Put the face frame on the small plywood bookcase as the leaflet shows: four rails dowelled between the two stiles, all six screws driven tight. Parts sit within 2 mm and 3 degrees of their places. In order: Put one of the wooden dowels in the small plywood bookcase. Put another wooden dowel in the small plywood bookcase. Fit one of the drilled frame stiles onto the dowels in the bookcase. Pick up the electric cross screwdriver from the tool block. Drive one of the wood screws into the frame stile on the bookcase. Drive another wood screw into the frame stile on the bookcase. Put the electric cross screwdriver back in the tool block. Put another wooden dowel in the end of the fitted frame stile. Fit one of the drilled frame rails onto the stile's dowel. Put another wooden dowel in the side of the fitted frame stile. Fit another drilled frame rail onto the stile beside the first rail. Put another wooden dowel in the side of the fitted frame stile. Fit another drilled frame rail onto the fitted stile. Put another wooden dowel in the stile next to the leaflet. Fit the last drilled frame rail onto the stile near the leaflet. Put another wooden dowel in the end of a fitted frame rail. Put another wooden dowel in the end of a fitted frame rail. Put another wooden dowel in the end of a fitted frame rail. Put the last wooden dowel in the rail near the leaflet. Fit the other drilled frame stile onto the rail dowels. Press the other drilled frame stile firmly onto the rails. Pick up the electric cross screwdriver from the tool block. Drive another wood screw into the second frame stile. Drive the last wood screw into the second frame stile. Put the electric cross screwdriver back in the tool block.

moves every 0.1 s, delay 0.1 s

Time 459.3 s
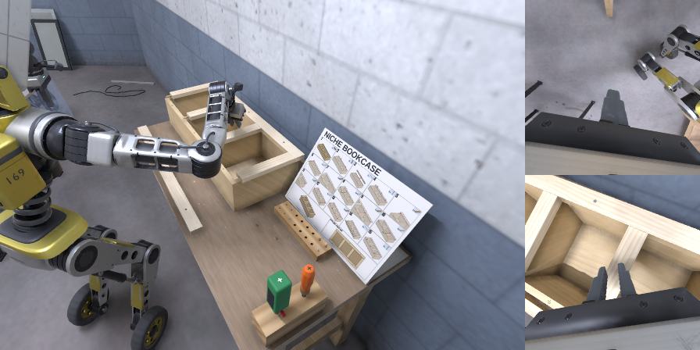C542 R474657498517587547594500466020e462624401 L290645510500600499526499403000e226610484

B501500499
B502500493
B506500481
R501500499 B510500466
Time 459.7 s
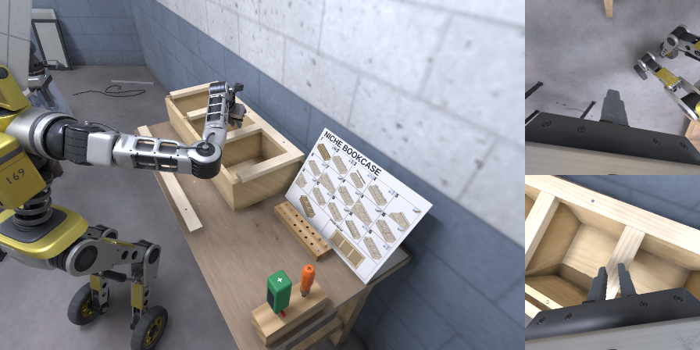C542 R476657496518587546593500464020e462624401 L292645511500600499525499403000e227610486

L501500501 B514499453
R501501499 B517499443
L501500500 B520499436
L501500500 B521499430
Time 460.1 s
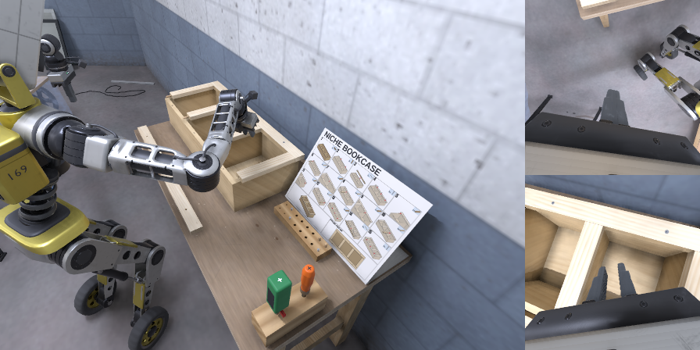C542 R490657479525587543587500450020e462624388 L311645522500600499510499400000e241610504

R501500500 B522498427
B522498427
B521499431
B519499437
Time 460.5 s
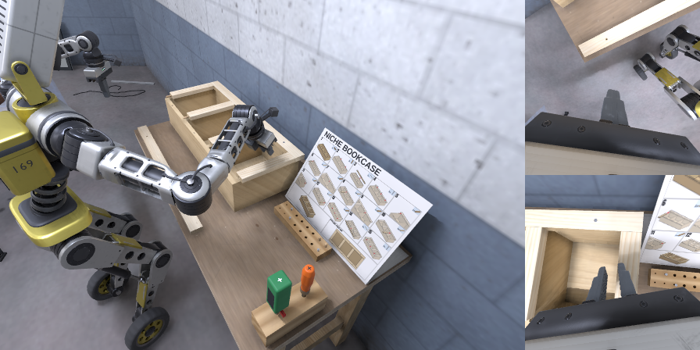C542 R507658451534587537574500433020e459624369 L342645532499600499488499401000e269610530

B516499445
B513499455
R499500501 B509500468
L499500500 B505500482
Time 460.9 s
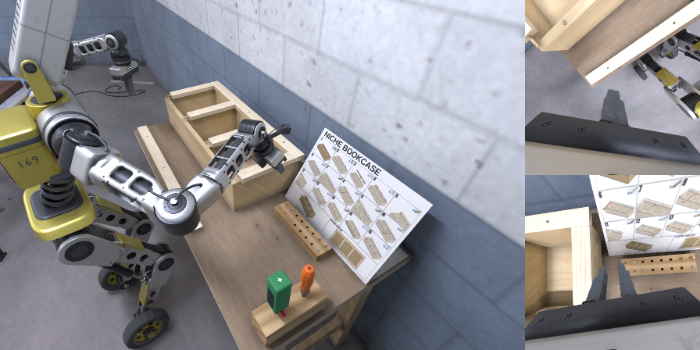C542 R515658429539587531562500422020e454624354 L364645535499600499472499404000e294610546

hold
R500500501 L498500500
hold
hold
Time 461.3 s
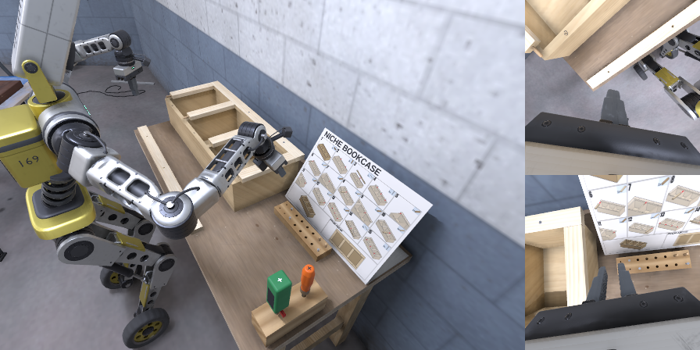C542 R515658427539587530561500421020e453624352 L366645536500600500470499404000e298610548

hold
R504504495
R508508490
R515514482
